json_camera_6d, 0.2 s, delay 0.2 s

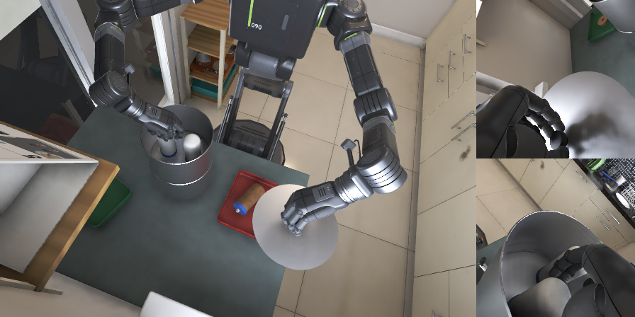R -221 -78 893, -8 48 87, 100 7 5, 55, tips 16 11 124, 24 82 125, 6 82 126, -10 40 66, -22 40 59. L 143 145 698, -16 71 69, 98 5 18, 16, tips 14 -32 124, 21 -62 125, 4 -63 124, -12 -59 122, -28 -61 109. Base. Camera 1028, 9 -48 -87
{"right": {"position": [-0.221, -0.078, 0.893], "rotation": [0.037, -0.876, 0.481, 0.996, 0.070, 0.051], "gripper": 0.055, "thumb": [0.016, 0.011, 0.124], "index": [0.024, 0.082, 0.125], "middle": [0.006, 0.082, 0.126], "ring": [-0.010, 0.040, 0.066], "little": [-0.022, 0.040, 0.059]}, "left": {"position": [0.143, 0.145, 0.698], "rotation": [-0.092, -0.707, 0.702, 0.983, 0.047, 0.176], "gripper": 0.016, "thumb": [0.014, -0.032, 0.124], "index": [0.021, -0.062, 0.125], "middle": [0.004, -0.063, 0.124], "ring": [-0.012, -0.059, 0.122], "little": [-0.028, -0.061, 0.109]}, "base": [0.000, 0.000, 0.000]}

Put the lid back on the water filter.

{"right": {"position": [-0.223, -0.079, 0.893], "rotation": [0.020, -0.878, 0.479, 0.996, 0.061, 0.070], "gripper": 0.056, "thumb": [0.016, 0.011, 0.124], "index": [0.024, 0.082, 0.125], "middle": [0.007, 0.083, 0.125], "ring": [-0.010, 0.041, 0.066], "little": [-0.021, 0.040, 0.059]}, "left": {"position": [0.143, 0.143, 0.697], "rotation": [-0.092, -0.706, 0.702, 0.983, 0.048, 0.177], "gripper": 0.001, "thumb": [0.015, -0.046, 0.119], "index": [0.021, -0.054, 0.122], "middle": [0.005, -0.058, 0.122], "ring": [-0.012, -0.059, 0.122], "little": [-0.028, -0.061, 0.109]}, "base": [0.000, 0.000, 0.000]}
